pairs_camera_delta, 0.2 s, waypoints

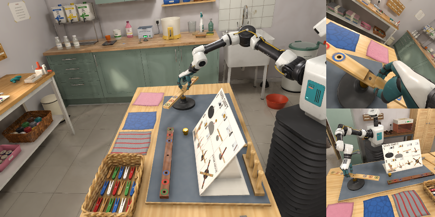R 145 -141 1455, 8 87 49, -86 -19 48, 29, tips 16 25 124, 24 69 125, 7 69 125, -10 43 56, -22 42 51. Base. Camera 770, -10 -85 -51

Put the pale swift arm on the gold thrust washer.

position x=+0 y=+3 z=+3 rotation rx=-0.1 ry=+0.0 rz=+0.0 grip=-15 thumb thumb_x=+5 thumb_y=+41 thumb_z=-19 index index_x=-3 index_y=-22 index_z=-8 middle middle_x=-2 middle_y=-24 middle_z=-10 ring ring_x=+0 ring_y=+0 ring_z=+0 little little_x=+0 little_y=+0 little_z=+0 | base forward=+0 left=+0 turn_left=+0.0
